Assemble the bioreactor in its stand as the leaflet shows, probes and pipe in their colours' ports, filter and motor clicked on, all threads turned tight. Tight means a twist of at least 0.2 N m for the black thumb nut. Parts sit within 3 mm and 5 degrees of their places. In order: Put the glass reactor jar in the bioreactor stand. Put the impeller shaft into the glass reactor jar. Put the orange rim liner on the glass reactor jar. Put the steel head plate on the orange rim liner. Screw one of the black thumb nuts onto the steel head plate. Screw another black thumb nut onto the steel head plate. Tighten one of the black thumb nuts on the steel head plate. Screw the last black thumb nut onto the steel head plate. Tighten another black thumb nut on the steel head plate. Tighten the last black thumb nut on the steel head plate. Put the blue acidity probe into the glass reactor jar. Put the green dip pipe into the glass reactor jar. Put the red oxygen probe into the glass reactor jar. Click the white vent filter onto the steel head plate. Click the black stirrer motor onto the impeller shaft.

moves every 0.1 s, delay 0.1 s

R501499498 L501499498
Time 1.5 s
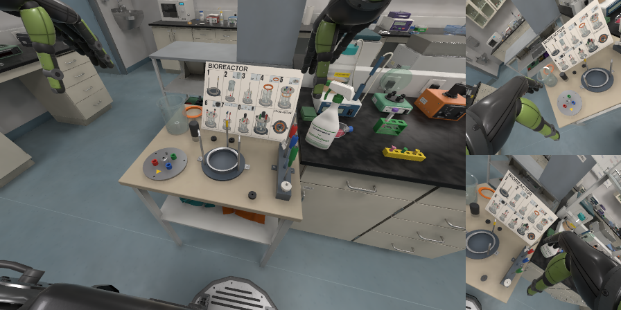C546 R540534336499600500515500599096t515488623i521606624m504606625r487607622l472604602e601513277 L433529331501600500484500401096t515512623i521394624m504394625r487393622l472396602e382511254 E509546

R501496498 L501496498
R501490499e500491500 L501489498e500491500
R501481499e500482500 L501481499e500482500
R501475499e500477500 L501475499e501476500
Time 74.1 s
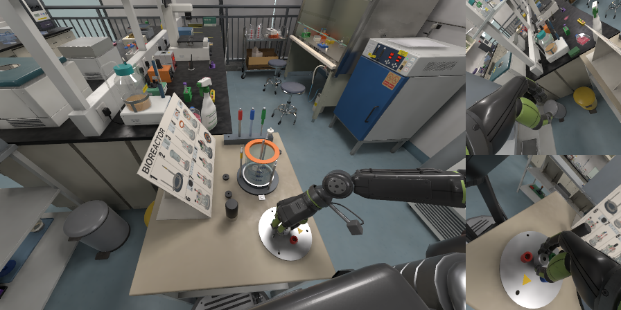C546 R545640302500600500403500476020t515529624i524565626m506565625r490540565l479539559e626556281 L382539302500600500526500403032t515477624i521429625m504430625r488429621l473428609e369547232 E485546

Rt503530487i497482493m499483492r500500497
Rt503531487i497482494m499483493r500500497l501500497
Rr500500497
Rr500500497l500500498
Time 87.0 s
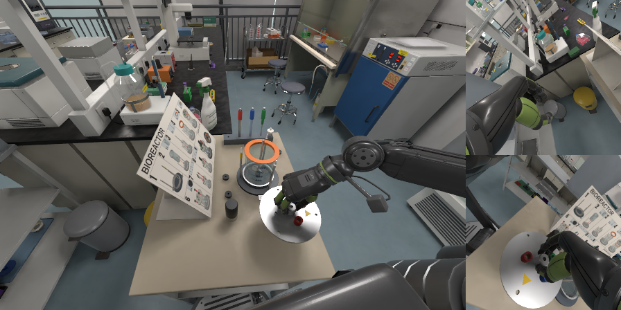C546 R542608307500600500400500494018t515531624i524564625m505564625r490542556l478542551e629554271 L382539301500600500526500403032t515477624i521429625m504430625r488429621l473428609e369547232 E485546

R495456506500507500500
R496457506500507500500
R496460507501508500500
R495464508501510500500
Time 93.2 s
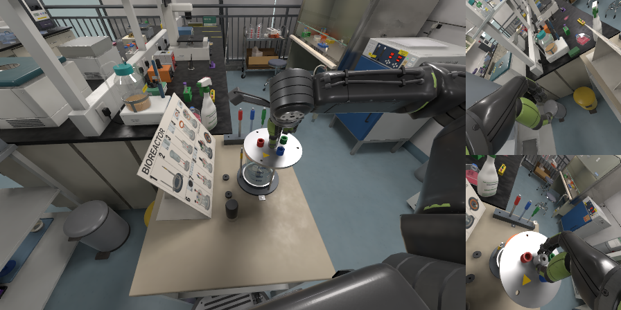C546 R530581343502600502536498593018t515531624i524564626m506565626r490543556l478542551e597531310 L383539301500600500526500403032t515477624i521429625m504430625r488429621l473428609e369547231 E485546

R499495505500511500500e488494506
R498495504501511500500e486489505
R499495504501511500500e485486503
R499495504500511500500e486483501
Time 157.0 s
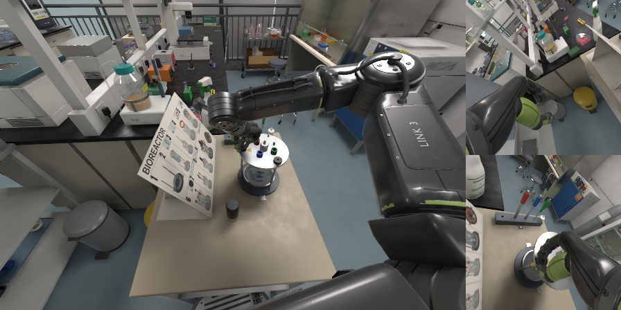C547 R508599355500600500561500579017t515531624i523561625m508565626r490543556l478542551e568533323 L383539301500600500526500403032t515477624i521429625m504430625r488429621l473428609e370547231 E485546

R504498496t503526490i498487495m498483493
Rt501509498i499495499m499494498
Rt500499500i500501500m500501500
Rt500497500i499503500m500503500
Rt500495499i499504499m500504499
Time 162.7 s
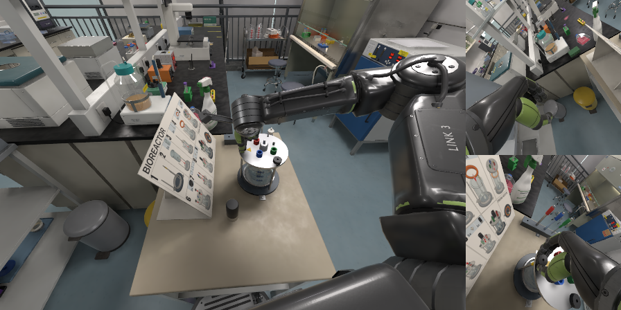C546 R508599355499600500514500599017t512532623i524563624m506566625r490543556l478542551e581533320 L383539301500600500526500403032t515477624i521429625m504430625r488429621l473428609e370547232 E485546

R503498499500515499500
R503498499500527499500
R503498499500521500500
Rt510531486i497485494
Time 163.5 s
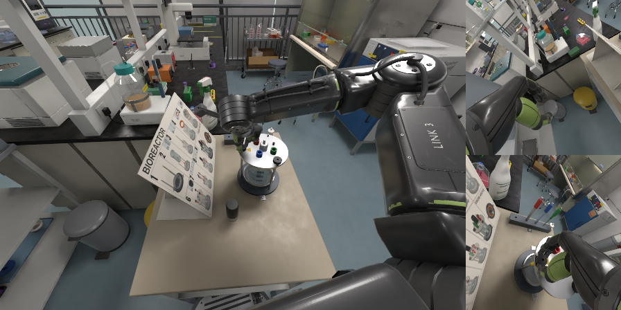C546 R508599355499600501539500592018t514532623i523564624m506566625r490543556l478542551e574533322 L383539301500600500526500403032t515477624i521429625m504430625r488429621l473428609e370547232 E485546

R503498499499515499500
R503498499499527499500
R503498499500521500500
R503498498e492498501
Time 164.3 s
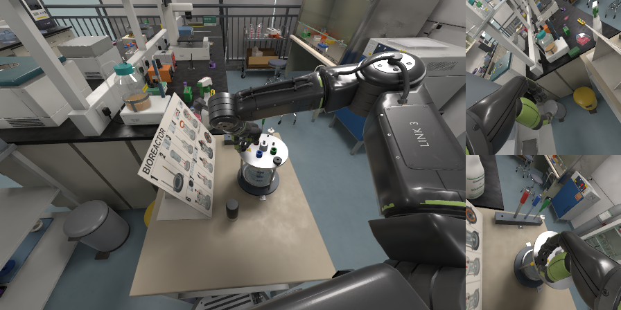C546 R508599355499600501561500579018t513532623i523564624m506565625r490543556l478542551e568533323 L383539301500600500526500403032t515477624i521429625m504430625r488429621l473428609e370547231 E485546

Rt505517495i499492498m500491497
Rt499500500i500499500m500499500
Rt500498500i500502500m500502500
Rt500496500i499504500m500504500
Rt501491500i499508500m500508500r500499502l500499501
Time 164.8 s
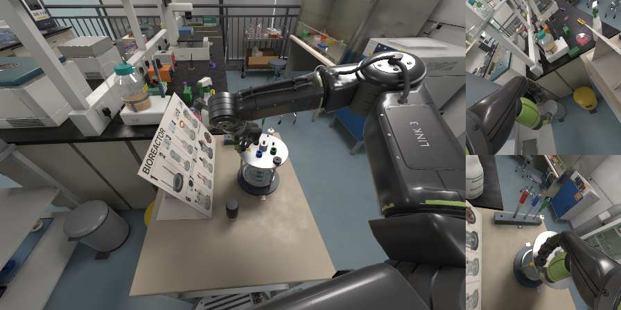C546 R509599355500600501561500579024t513529624i524567625m506567625r490543556l478542551e568533323 L383539301500600500526500403032t515477624i521429625m504430625r488429621l473428609e370547231 E485546

Rt502491500i500509500m500505500r500498506l501498505
Rt502495500i500506500r500499505l500499504
Ri501500500l501498504
Rr500499505l501499504
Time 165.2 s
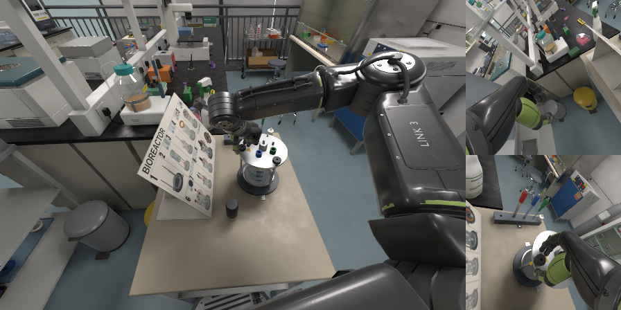C546 R508599355500600500561500579037t515521624i523574625m506573625r490541561l478540555e568533324 L383539301500600500526500403032t515477624i521429625m504430625r488429621l473428609e369547232 E485546

Rr500499505l501499504
R502499499500500500500r500499503
Rr500500502
Rl500500501
R501498499
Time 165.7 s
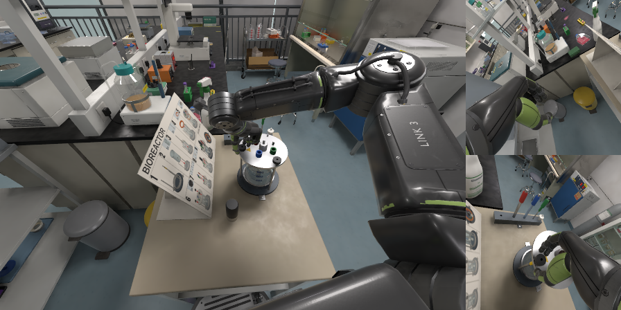C546 R509599355500600500561500579036t515521624i524573625m506573625r490540566l479539559e568533324 L383539301500600500526500403032t515477624i521429625m504430625r488429621l473428609e369547232 E485546

R501496500
R501496500500491500500
R501498499500475500500
R502499498500461500500e534499491
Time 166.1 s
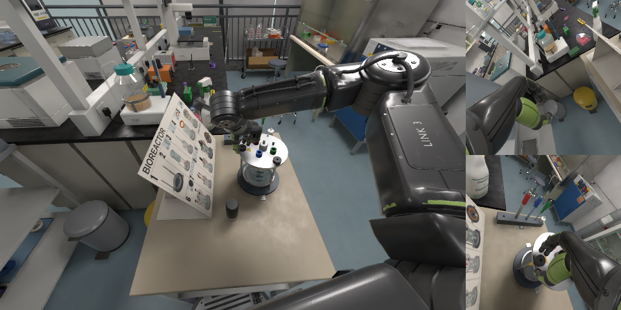C546 R509598355500600500547500588036t515521624i524573625m506573625r490540566l479539560e572532323 L383539301500600500526500403032t515477624i521429625m504430625r488429621l473428609e370547232 E485546

R502499498499452501500
R501499499500450501500
R501500499500454501500e537509485
R501500499500467500500
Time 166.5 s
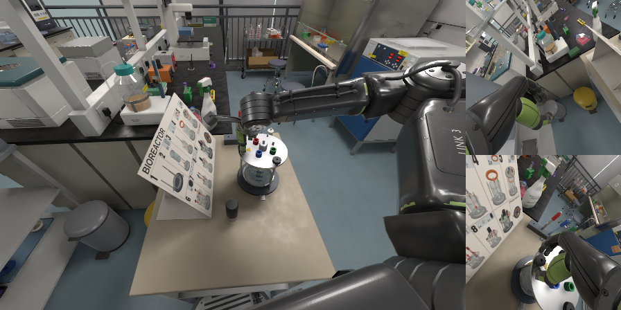C546 R508598355500600500479500598036t515521624i524573625m506573625r490540566l479539560e589535317 L383539301500600500526500403032t515477624i521429625m504430625r488429621l473428609e369547232 E485546

R500501499500484501500
R500503499500496501500
hold
hold
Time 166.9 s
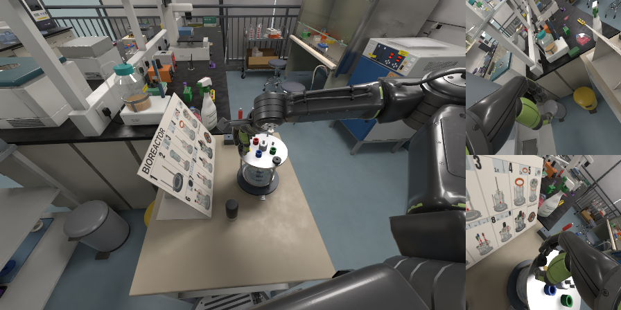C546 R508599355500600500466500594036t515521624i524573625m506573625r490540566l479539560e592536315 L382539301500600500526500403032t515477624i521429625m504430625r488429621l473428609e369547232 E485546

hold
Rt500504500i500496500m500494500
Rt500511500i500490500m500488500
Ri500490500m500488500
Rt500510501i500489501m500498500
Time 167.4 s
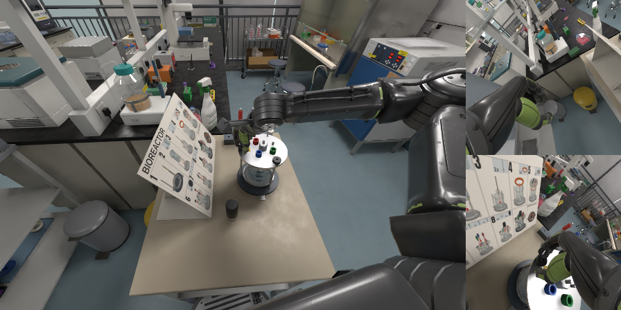C546 R508599355500600500466500594021t515529624i524565625m506566626r490540566l479539560e592536315 L383539301500600500526500403032t515477624i521429625m504430625r488429621l473428609e369547232 E485546

Rt501503499i499499500m500496498
Rt502518493i498494497m500489494r500500497l501501498
Rt504530486i497487494m499482492
Ri498486494m499482492r500500497l501500497
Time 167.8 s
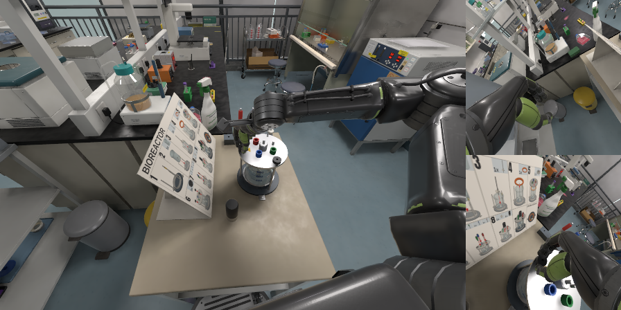C546 R508599355500600500466500594018t516531623i524563625m506565625r490540564l479539558e592536315 L383539301500600500526500403032t515477624i521429625m504430625r488429621l473428609e369547232 E485546

Rt501521492i498490496m499486494r500500497l501500497
Ri498491497m500485494r500500497
Rr500500497l500500498
Rr500500497l500500498
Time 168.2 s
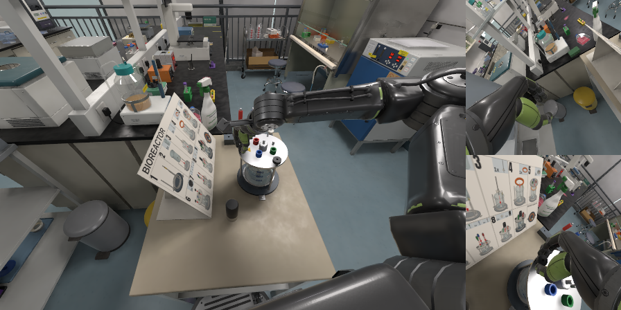C546 R508599355500600500466500594018t516531623i524563625m506565625r490540561l479539555e592536315 L383539301500600500526500403032t515477624i521429625m504430625r488429621l473428609e369547232 E485546

hold
Rr500501497l500501498
hold
R501498499500501500500
R501498499500508500500r500501499l500501499
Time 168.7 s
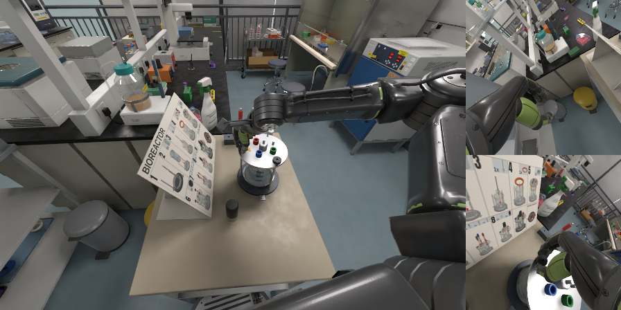C546 R508599355500600500466500594018t516531623i524563625m506565625r490541557l479540552e592536315 L383539301500600500526500403032t515477624i521429625m504430625r488429621l473428609e369547232 E485546

R501498499500515500500
R502498499500522500500t501522491i498490496r499501499l500501499
R502498499500526500500t503526489i498488496m499482492r499501499e478493509
R503498499500524500500t505529487i498487495m498480490
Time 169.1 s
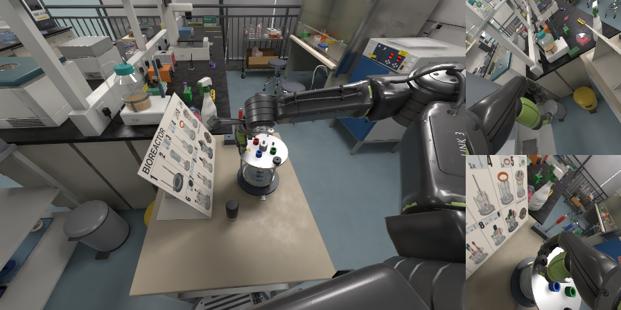C546 R508599355500600500495500600017t511532623i524562624m507567626r490542556l478542551e585534318 L383539301500600500526500403032t515477624i521429625m504430625r488429621l473428609e370547231 E485546

R504498499501520500500t508530487m498478490r500502499
R505498499500512500500t509532486i498486495m498475489
R505498499500505500500t510532486
hold
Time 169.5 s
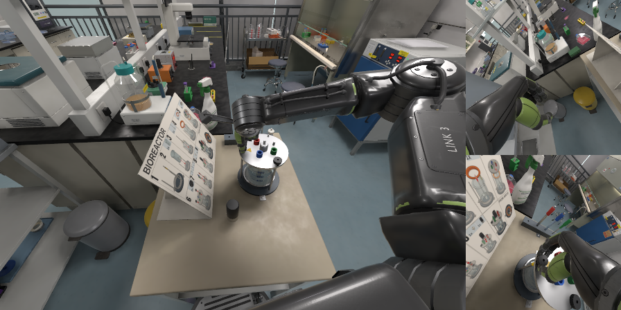C546 R508599355499600500513500599015t510533623i526560624m503565626r490543556l478542551e582534320 L383539301500600500526500403032t515477624i521429625m504430625r488429621l473428609e370547231 E485546

R504498499500501499500t511532486
hold
hold
R504498500500516500500
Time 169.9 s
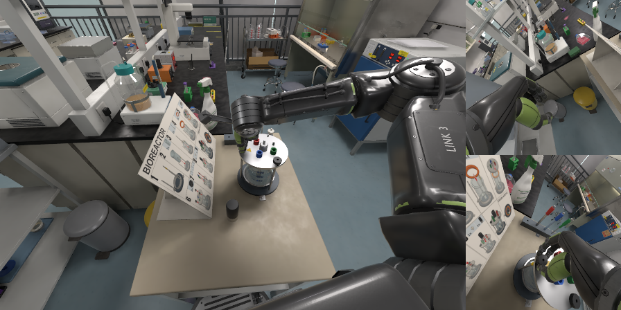C546 R508599355500600500513500599015t511533623i526561624m503565626r490543556l478542551e581534320 L383539301500600500526500403032t515477624i521429625m504430625r488429621l473428609e370547231 E485546

R504498500500528500500t510532485i495485494e476496507
R504498499500521500500
R504498499
Rt512533485
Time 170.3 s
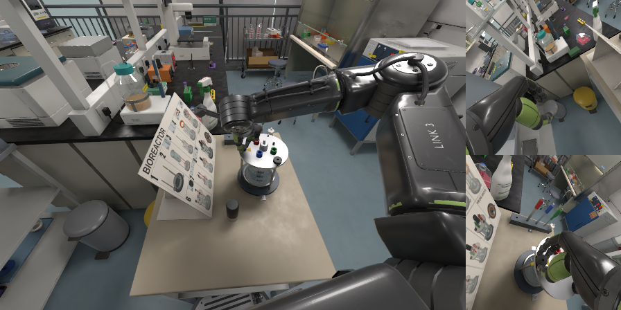C546 R508599355499600501538500593016t510532623i525561625m503565626r490543556l478542551e575533322 L383539301500600500526500403032t515477624i521429625m504430625r488429621l473428609e370547231 E485546

hold
hold
R502499499t511533484i495481492m503482491
R502499499499504499500
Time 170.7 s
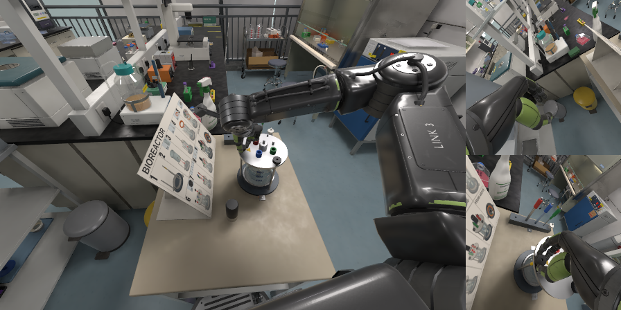C546 R508599355500600501538500592016t512532623i525563625m503562625r490543556l478542551e574533322 L383539301500600500525500403032t515477624i521429625m504430625r488429621l473428609e369547232 E485546

R502499499499516500500
R500499499500525500500
R499499499500519500500m498484492
R499498499500508500500
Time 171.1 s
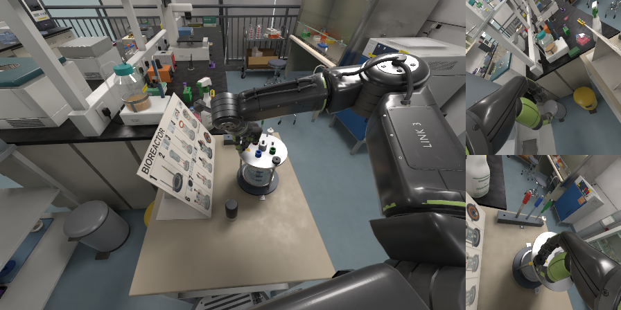C546 R509599355500600500560500580016t511532623i523564625m507562625r490543556l478542551e568534324 L382539301500600500526500403032t515477624i521429625m504430625r488429621l473428609e369547232 E485546

Rt513534484
hold
hold
hold
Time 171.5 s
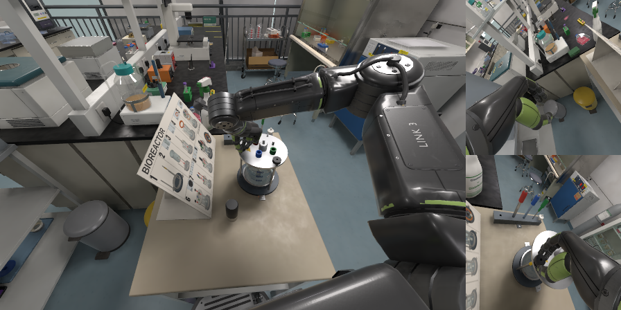C546 R509599355500600500561500579016t511532623i523565625m505561625r490543556l478542551e567534324 L383539301500600500526500403032t515477624i521429625m504430625r488429621l473428609e369547232 E485546

Rt511526490i498484495m500488495
Rt504509498i499494499m500496499
Rt500499500i500501500m500501500
R500499499t500497500i500503500m500503500
Rt501495499i500505499m500504499
Rt503490500i500509499m500509499r500498504l501498502
Rt503492501i500508500m501510500l501498505
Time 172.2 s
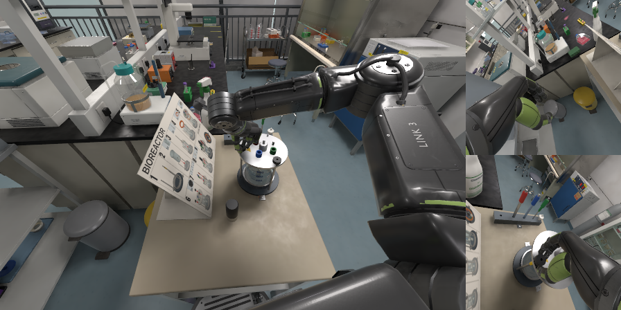C546 R508599355500600500562500579025t511527623i523569625m505566625r490543556l478542551e567534324 L383539301500600500526500403032t515477624i521429625m504430625r488429621l473428609e369547232 E485546

Rt503495501i500502500m501506500r500498507l500499504
Rt502499501m501501500r500500504l500499503
Ri501497500r500500504l500500502
Rr500500502
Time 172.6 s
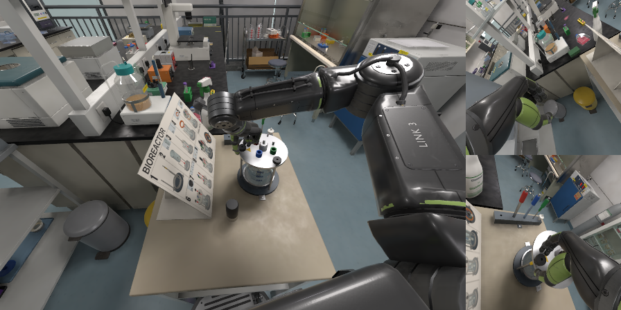C546 R509599355500600500562500579038t514521624i523573625m506573625r490541563l478539556e568534324 L383539301500600500526500403032t515477624i521429625m504430625r488429621l473428609e369547232 E485546

Rm500499500r500500502l500500502
Rr500500502
R501497500t501499500i500501500m500501500l500500502
R501486500500499500500r500499501
R502475500500497500500l501500501
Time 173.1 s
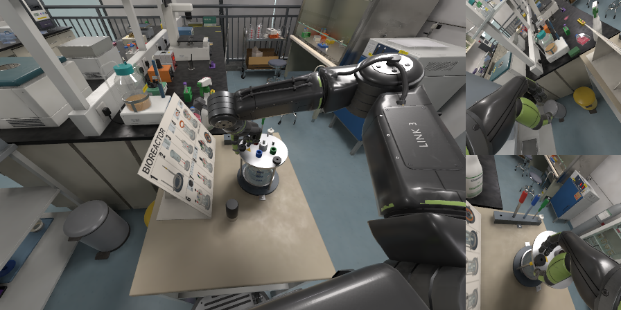C546 R508597355500600500561500579038t515520624i524573625m506573625r490541566l478539559e568533323 L383539301500600500526500403032t515477624i521429625m504430625r488429621l473428609e369547232 E485546

R508474503500491500500e514486493
R515479508500486500500e524490491
R523488516500483501500e532499490
R528496521500482501500e538504488
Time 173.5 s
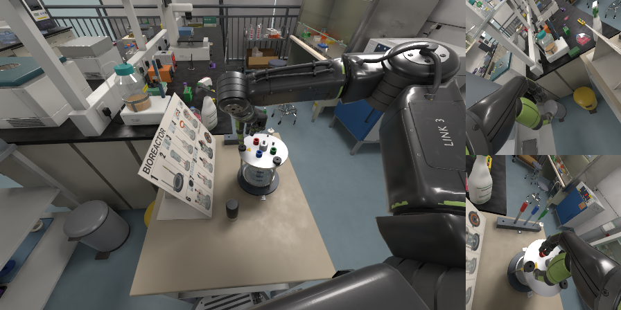C546 R514588359500600500546500589038t515520624i524573625m506574625r490540566l479539559e578529320 L383539301500600500526500403032t515477624i521429625m504430625r488429621l473428609e370547232 E485546

R531499524500482500500
R532499524500482500500
R532499524500482500500
R531499523500482501500
